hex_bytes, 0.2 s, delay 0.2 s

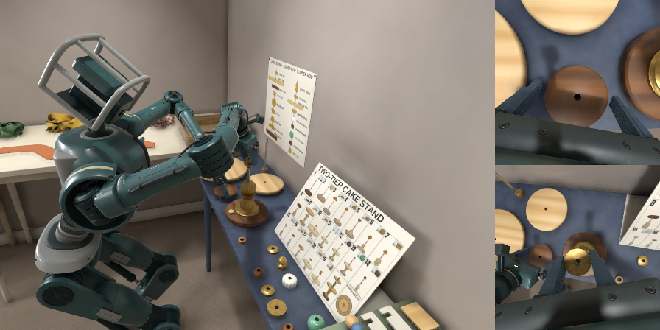R 28 489 1017, 30 91 29, 67 2 -75, 39. L -64 699 1161, 40 91 6, 14 0 -99, 110. Base. Camera 735, 2 45 89, 100 -4 0

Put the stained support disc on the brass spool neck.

77C801928800800800C107F480081E8027F780131D800800800
